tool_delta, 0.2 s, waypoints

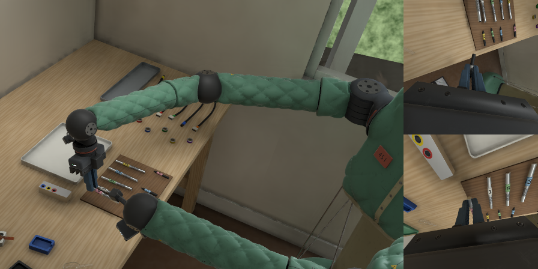R -143 1007 994, 20 97 -14, 45 4 89, 9. L 11 964 824, -2 85 53, 74 -34 58, 7. Camera 1852, 12 60 79, 98 -19 0

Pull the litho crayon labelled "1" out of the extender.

R519501533493498488491 L501501501501499500493
